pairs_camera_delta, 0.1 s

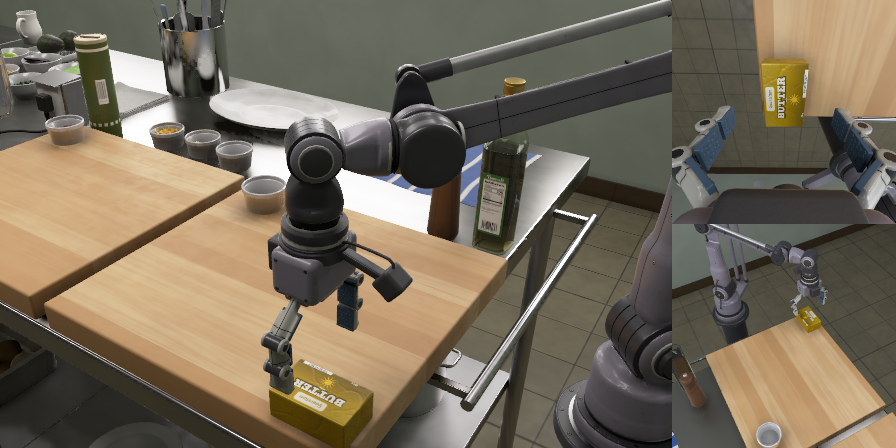R -20 140 710, 0 86 50, 56 -42 72, 106. Camera 607, 0 -87 -50

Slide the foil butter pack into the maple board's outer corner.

position x=+0 y=-31 z=-18 grip=-1
